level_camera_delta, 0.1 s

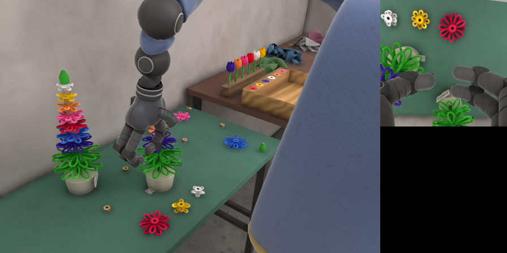R -109 491 713, -13 99 4, -60 -4 -80, 22, tips 0 -23 159, 15 22 160, -15 22 160. Camera 674, 1 49 87, 100 -3 0

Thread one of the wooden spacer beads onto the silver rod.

R462528486497497491501t500500500i500500500m500500500
